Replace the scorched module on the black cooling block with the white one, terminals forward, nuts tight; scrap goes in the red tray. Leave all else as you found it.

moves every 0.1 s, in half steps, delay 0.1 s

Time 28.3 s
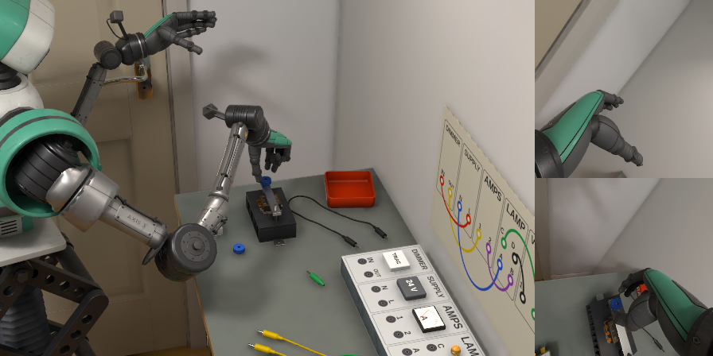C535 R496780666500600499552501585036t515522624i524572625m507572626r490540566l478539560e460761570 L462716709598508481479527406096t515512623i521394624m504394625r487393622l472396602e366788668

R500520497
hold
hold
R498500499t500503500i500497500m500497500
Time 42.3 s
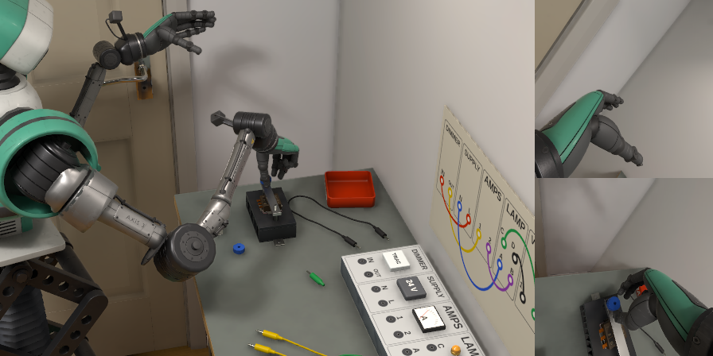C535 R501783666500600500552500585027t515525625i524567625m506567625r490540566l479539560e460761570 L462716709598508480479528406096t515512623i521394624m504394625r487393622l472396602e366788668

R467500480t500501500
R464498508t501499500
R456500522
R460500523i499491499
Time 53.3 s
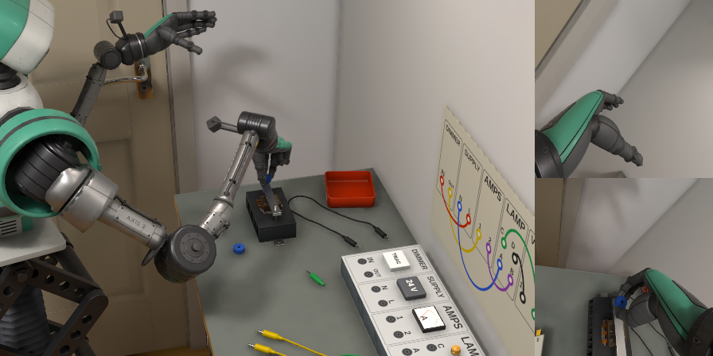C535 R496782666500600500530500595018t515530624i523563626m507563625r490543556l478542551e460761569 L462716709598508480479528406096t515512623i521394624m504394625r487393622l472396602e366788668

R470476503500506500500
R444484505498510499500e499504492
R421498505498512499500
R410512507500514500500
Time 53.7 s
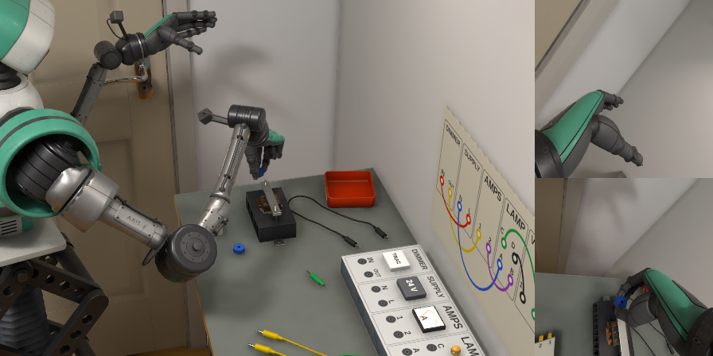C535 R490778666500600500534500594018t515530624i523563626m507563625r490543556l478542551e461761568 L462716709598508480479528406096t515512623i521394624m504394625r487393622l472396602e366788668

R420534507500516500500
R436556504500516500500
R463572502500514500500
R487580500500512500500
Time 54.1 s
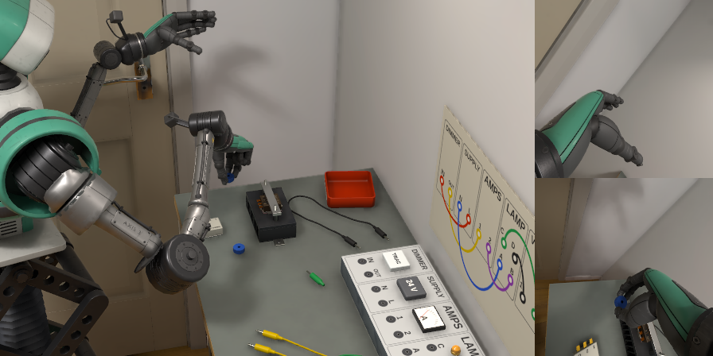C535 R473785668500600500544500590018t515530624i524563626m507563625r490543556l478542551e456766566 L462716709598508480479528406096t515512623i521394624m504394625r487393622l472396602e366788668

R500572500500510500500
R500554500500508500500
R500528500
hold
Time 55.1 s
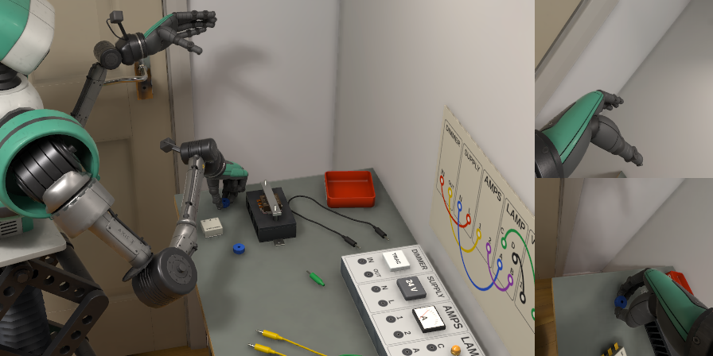C535 R472801668500600500552500586018t515530624i524563626m507563625r490543556l478542551e450772564 L462716709598508480479528406096t515512623i521394624m504394625r487393622l472396602e366788668

R500500500
R500498500
hold
hold
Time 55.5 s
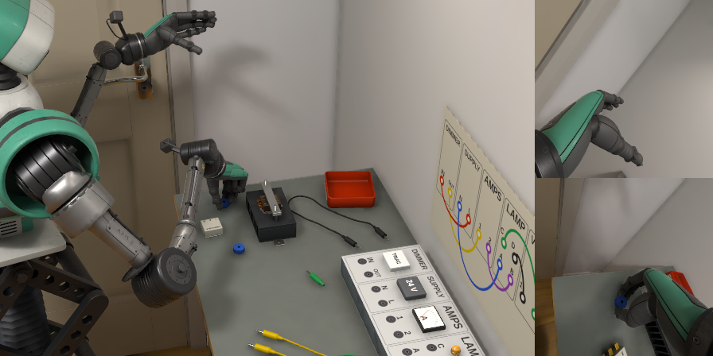C535 R472801668500600500552500586018t515530624i523562626m507563625r490543556l478542551e450772564 L462716709598508480479528406096t515512623i521394624m504394625r487393622l472396602e366788668

hold
hold
Rt501505499i500498499m500497499
Rt500501500i500499500m500499500
Rt500499500i500501500m500501500
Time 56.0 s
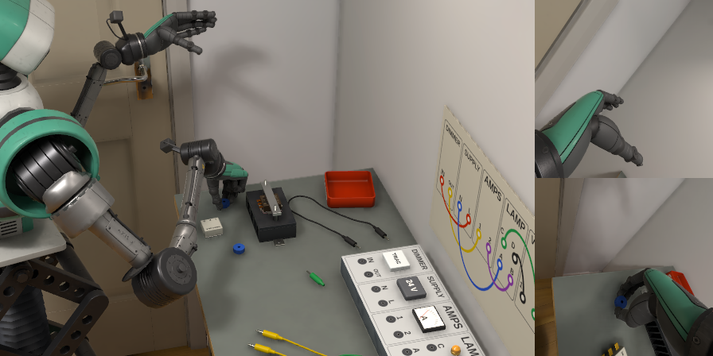C535 R472801668500600500552500586018t515530624i524563626m507563625r490543556l478542551e450772564 L462716709598508480479528406096t515512623i521394624m504394625r487393622l472396602e366788668

Rt500499500i500501500m500502500
Rt500498500i500502500m500502500
Rt500498500i500503500m500503500
Rt500494500i500508500m500506500r500499502l500499501
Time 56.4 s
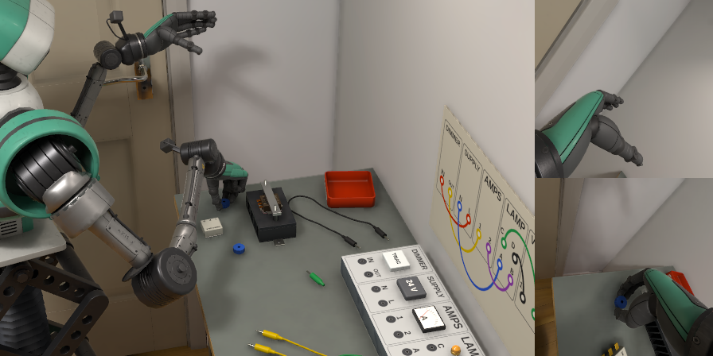C535 R472801668500600500552500586022t514528625i524565626m507566625r490543556l478542551e450772564 L462716709598508480479528406096t515512623i521394624m504394625r487393622l472396602e366788668

Rt500492500i500509500m500508500r500496504l501498505
Rr500499505l501499504
Rr500499503l501498504
Rr500501504l500499504
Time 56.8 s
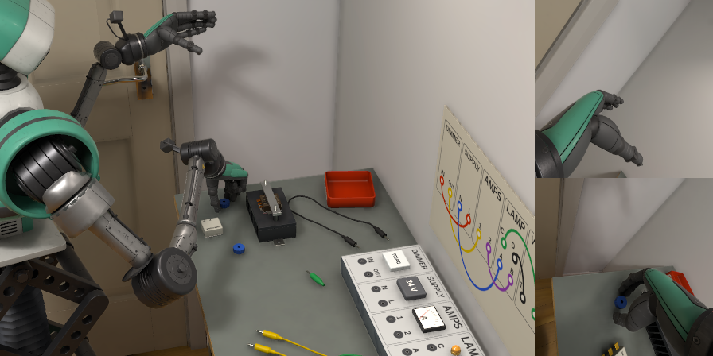C535 R472801668500600500552500586039t514520625i524574626m507574625r490541560l478540555e450772564 L462716709598508480479528406096t515512623i521394624m504394625r487393622l472396602e366788668

Rt501499500l500500504
R500498500r500500503
R500494500
R500490500r500500502
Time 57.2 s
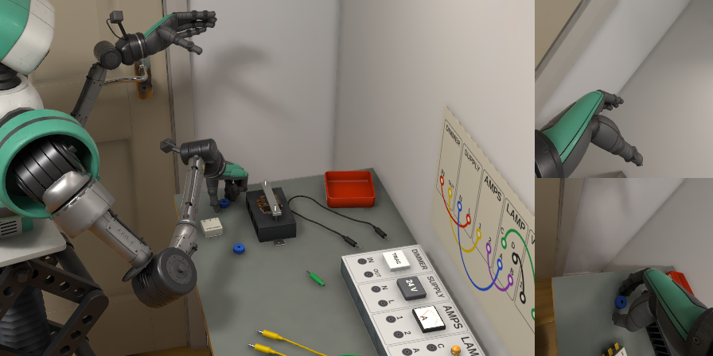C535 R472801668500600500552500586040t515519625i524574626m507574625r490541564l478539559e450772564 L462716709598508480479528406096t515512623i521394624m504394625r487393622l472396602e366788668

R500486500r500499501
R500476500r500499501
R500452500
R500432500
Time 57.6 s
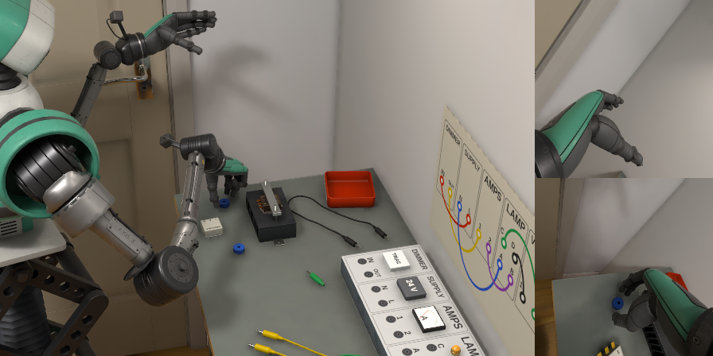C535 R472797668500600500552500586040t515519625i524574626m507574625r490540566l478539559e451771565 L462716709598508480479528406096t515512623i521394624m504394625r487393622l472396602e366788668

R500432500
R500444500
R499468502
hold
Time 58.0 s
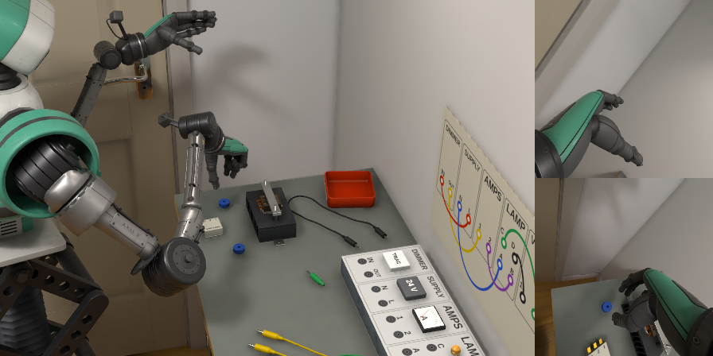C535 R472784668500600500552500586040t515519625i524574626m507574625r490540566l478539559e455768568 L462716709598508480479528406096t515512623i521394624m504394625r487393622l472396602e366788668

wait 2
Rt500498500i500503500m500499499
Rt500491501i498512501m499486491
Rt500480501i496522501m498473473
Rt500474499i493525498m499473463
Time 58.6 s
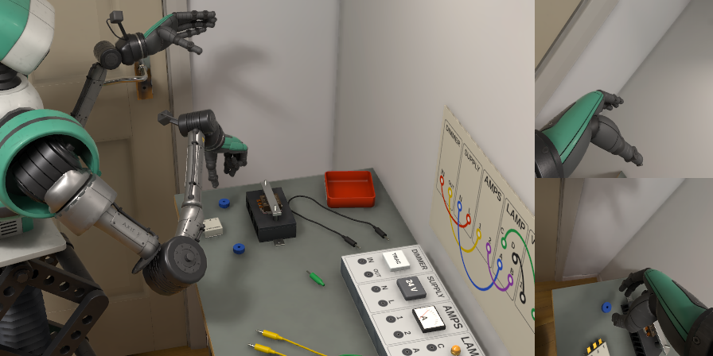C535 R471783668500600500552500586043t515516625i523579626m506569622r490540566l478539559e455768568 L462716709598508480479528406096t515512623i521394624m504394625r487393622l472396602e366788668

Rt500479497i494518496m500487466
Ri496509497m501497478
Ri498503499m501498491
Rm501500495
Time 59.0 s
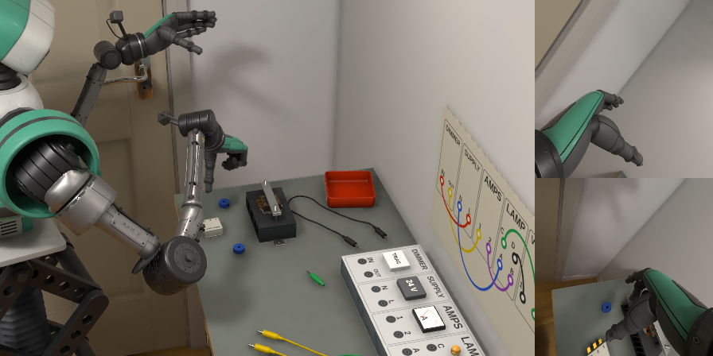C535 R471783668500600500552500586070t515490623i516605624m506544579r490540566l478539559e455768568 L462716709598508480479528406096t515512623i521394624m504394625r487393622l472396602e366788668

Rt500499500m500500497
hold
R500498500500502500500t500504501i500499500
R504488498500510500500t500512502i500494502
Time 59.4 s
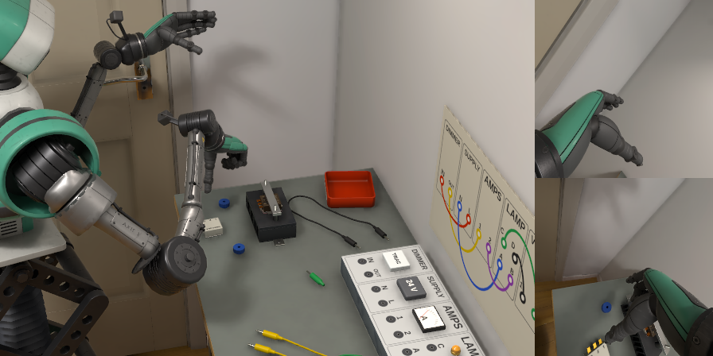C535 R471783668500600500552500586072t515487623i515606624m506543574r490540566l478539559e455768568 L462716709598508480479528406096t515512623i521394624m504394625r487393622l472396602e366788668

R510472497500522500500t500513501i500489501
R520472490500530500500t500511499i500485499
R530482483500530500500t500509493i500489495
R537492481500530500500t500511486i500490488
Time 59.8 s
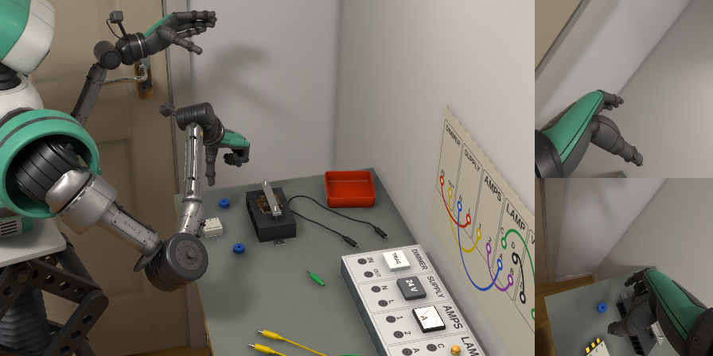C535 R474779667500600500563500578051t515502624i515592625m506543574r490540566l478539559e456767570 L462716709598508480479528406096t515512623i521394624m504394625r487393622l472396602e366788668

R540498480498532499500t501511484i501489484
R540498480498532499500t501510489i501489488
R540498480500530500500t501511495i501490495
R540498480501530498500t500503499i500499500
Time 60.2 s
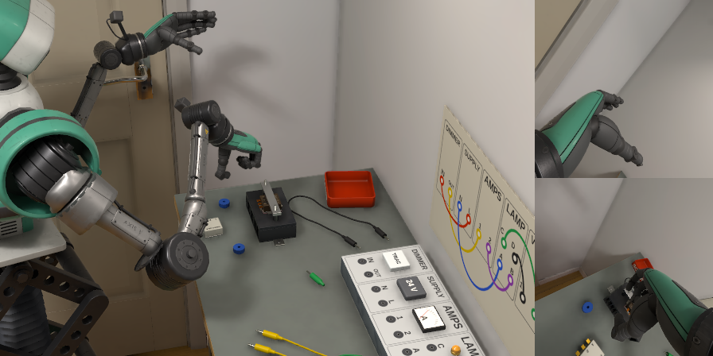C535 R482779662500600500579500561029t516516608i516577609m506543574r490540566l478539559e456767571 L462716709598508480479528406096t515512623i521394624m504394625r487393622l472396602e366788668

R539500479498532499500i500499500
R539500479498532499500t500501500i500497500
R540500480498530499500t500503499
R537506481500528500500
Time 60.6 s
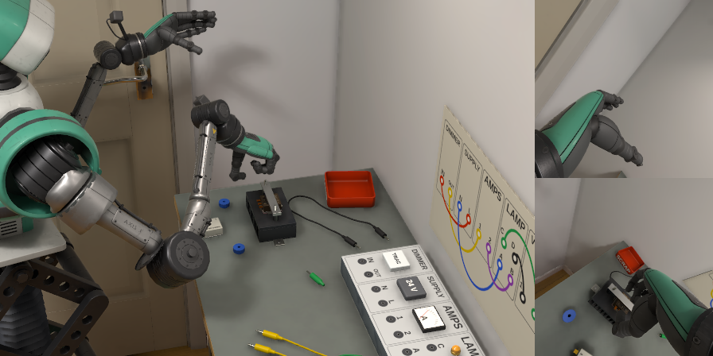C535 R491778658500600500591500541023t516520607i516573608m506543574r490540566l478539559e456766571 L462716709598508480479528406096t515512623i521394624m504394625r487393622l472396602e366788668

R536514482500526500500t501507498i501493497m500500499r500500499
R525526487498518499500t500499500i500499500r499500500
R514536491t500501500i500498500m501500500
R505542496t500499501i499503501m500500501r500500501
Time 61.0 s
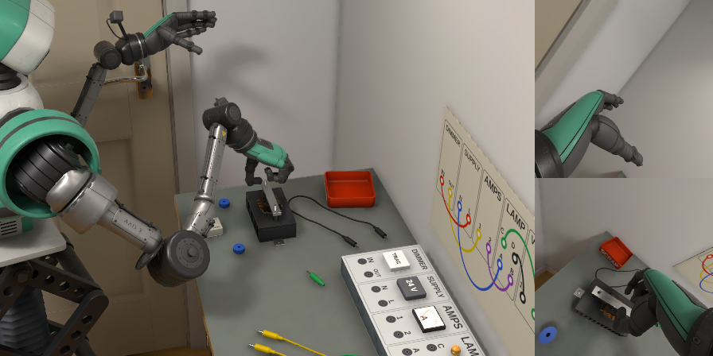C535 R498782654499600500597501524015t517525606i517567607m506543573r490540565l478539559e456767572 L462716709598508480479528406096t515512623i521394624m504394625r487393622l472396602e366788668

R501542498501500498500i500502500e492506484
R500530500
hold
hold
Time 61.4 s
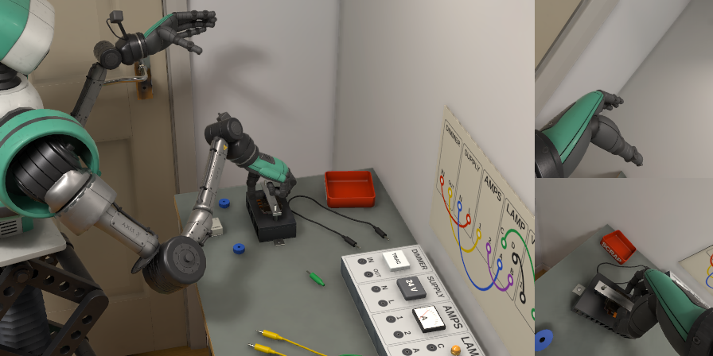C535 R499790654500600500597500523017t517525607i517569608m506543574r490540566l478540559e455768569 L462716709598508480479528406096t515512623i521394624m504394625r487393622l472396602e366788668

hold
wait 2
R500502500
R500504500
R498506499
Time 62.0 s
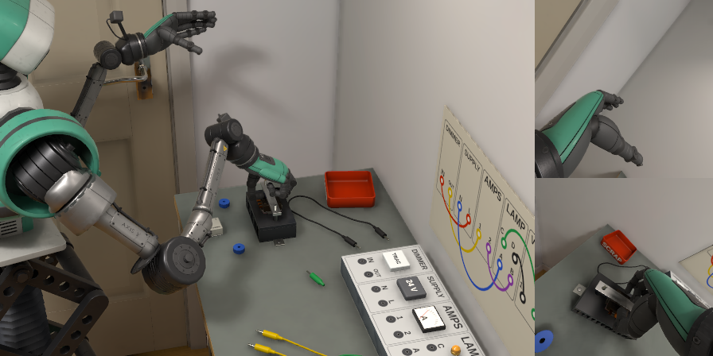C535 R499790654500600500597500523017t517525607i517570608m506543574r490540566l478540559e454768569 L462716709598508480479528406096t515512623i521394624m504394625r487393622l472396602e366788668

R498506499
R500504500
R500504500
R500506500
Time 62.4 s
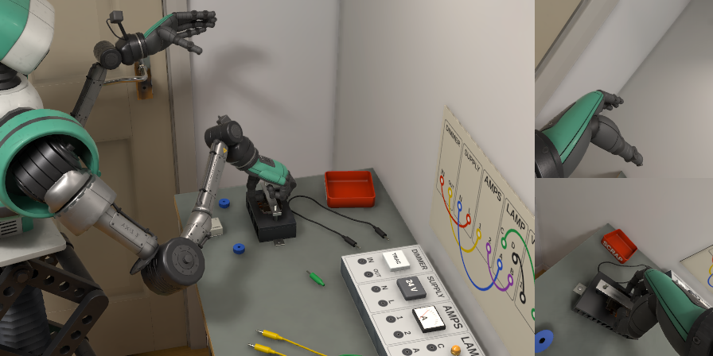C535 R499791654500600500597500523017t517525607i517569607m506543574r490540566l478540559e454769569 L462716709598508480479528406096t515512623i521394624m504394625r487393622l472396602e366788668

R500500500
hold
Ri499500501
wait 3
Rt500502500i500499501
R500500500t501505500i501495501
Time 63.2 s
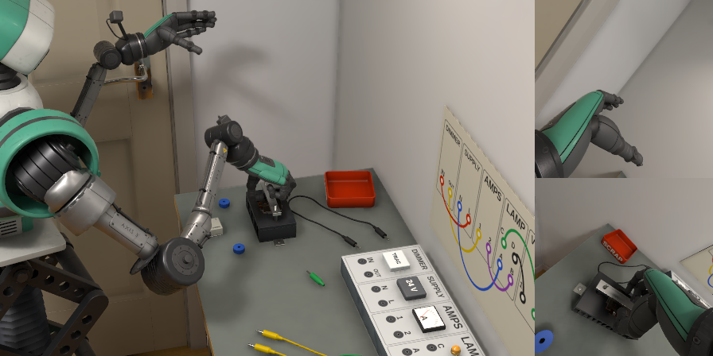C535 R499791654500600500597500523017t517525607i517569607m506543574r490540566l478540559e454769569 L462716709598508480479528406096t515512623i521394624m504394625r487393622l472396602e366788668

Ri501495500
Ri500495500
Rt500502500i500495500
Ri501495500
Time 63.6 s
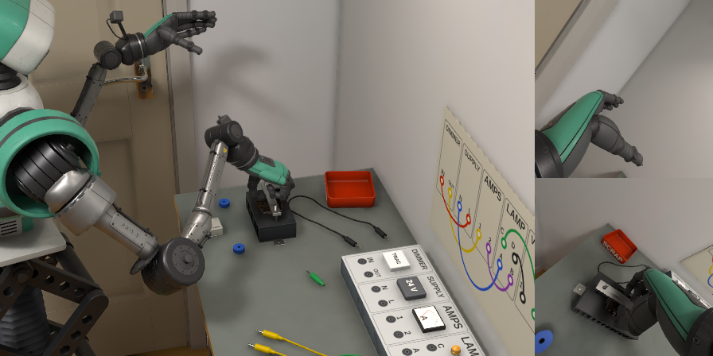C535 R499791654500600500597500523009t518529607i518564608m506543574r490540566l478540559e454769569 L462716709598508480479528406096t515512623i521394624m504394625r487393622l472396602e366788668

Rt500502500i501495500
Rt500500499i500499499
Rt500504498i500496498m500500498r500500498l501500499
Rt501507496i501493496m500500497r500500497l501500497
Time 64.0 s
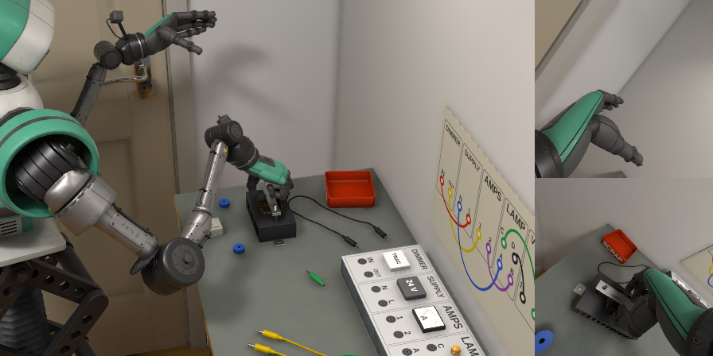C535 R499791654500600500597500523007t518530607i518561608m506543574r490540566l478540559e454769569 L462716709598508480479528406096t515512623i521394624m504394625r487393622l472396602e366788668

Rt501508496m500500497r500500497
Rt501509496i502490496m500500497r500500497l501500498
Rm500500497r500500497l500500498
Rm500500497r500500497l500500498
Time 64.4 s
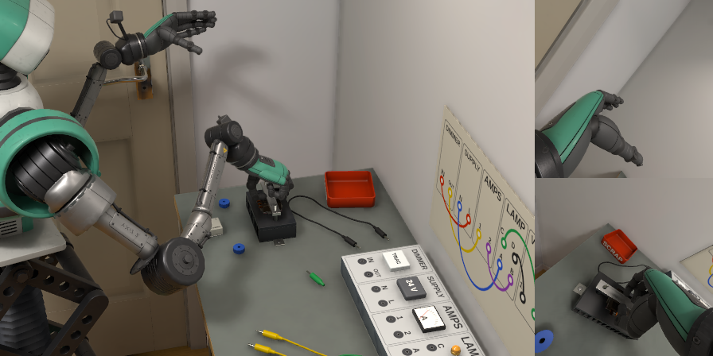C535 R499791654500600500597500523006t518531606i518561608m506543570r490540562l479540556e454769569 L462716709598508480479528406096t515512623i521394624m504394625r487393622l472396602e366788668

R500500500m500500497r500500497l500500498
hold
Rm500500497r500501497l500501498
hold
